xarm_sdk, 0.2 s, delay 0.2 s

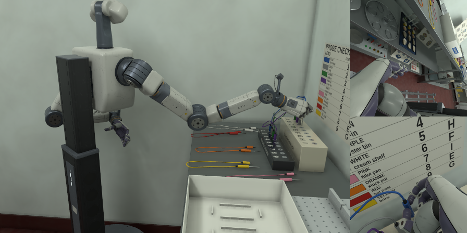R 671 -671 183, 81 0 -58, 4 -100 6, 3, tips 19 34 106, 20 57 108, 6 46 62, -10 44 55, -22 43 51. L 98 27 15, -83 -56 -3, -51 73 46, 96, tips 15 12 123, 21 -106 124, 4 -106 125, -13 -107 122, -28 -104 102. Base. Camera -656 -1246 591, 64 70 -31, 74 -67 1
right.set_servo_cartesian([671.5, -670.9, 182.8, 174.4, -54.0, 6.7])
right.set_gripper_position(23)
right.move_thumb(18.9, 33.7, 106.5)
right.move_index(19.8, 57.0, 107.7)
right.move_middle(6.4, 45.5, 61.7)
right.move_ring(-10.2, 43.7, 55.2)
right.move_little(-22.4, 42.5, 50.8)
left.set_servo_cartesian([98.3, 26.8, 14.5, 94.4, -62.8, -60.1])
left.set_gripper_position(850)
left.move_thumb(15.0, 12.0, 123.1)
left.move_index(21.1, -105.6, 124.2)
left.move_middle(4.0, -106.2, 125.3)
left.move_ring(-12.6, -106.9, 121.5)
left.move_little(-28.2, -104.4, 102.2)
base.move(0.0, 0.0, 0.0)

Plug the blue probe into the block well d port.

right.set_servo_cartesian([671.1, -671.3, 172.3, 174.6, -54.2, 6.4])
right.set_gripper_position(0)
right.move_thumb(19.6, 42.8, 101.2)
right.move_index(20.5, 48.9, 103.3)
right.move_middle(6.5, 45.5, 61.6)
right.move_ring(-10.3, 43.9, 54.9)
right.move_little(-22.1, 42.5, 51.0)
